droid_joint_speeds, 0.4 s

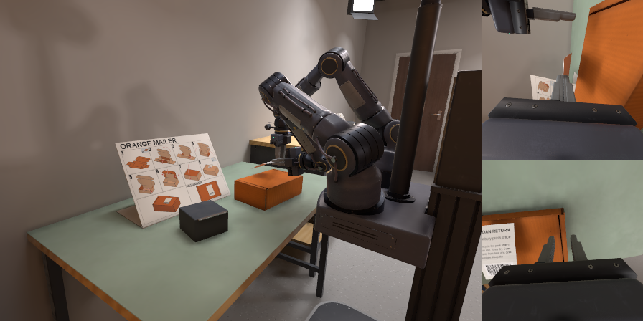R joints -45 53 -56 95 26 54 -11, 493 -156 148, 0 -1 -100, -5 -100 1, 30. L joints -23 69 24 129 36 -104 -120, 436 -25 163, 98 -5 -21, -21 2 -98, 0. Torso joints 508. Base. Camera -134 883 415, 63 -75 -23, -76 -65 2

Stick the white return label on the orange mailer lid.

[-0.21, 0.17, 0.09, -0.17, 0.05, 0.10, 0.34, 0.73, -0.20, 0.19, -0.06, -0.08, 0.23, 0.11, 0.19, 1.00, 0.000, 0.000, 0.000, 0.000]
